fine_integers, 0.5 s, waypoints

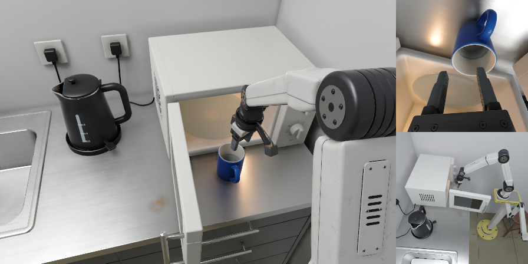R 578 -42 141, 19 -1 -98, -39 92 -9, 40. Camera 70 226 724, 69 -19 -70, -25 -97 2
57781,-4245,14146,-5996,28982,-764,3976

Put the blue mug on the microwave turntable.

51934,-2386,13207,-571,25147,-691,3976
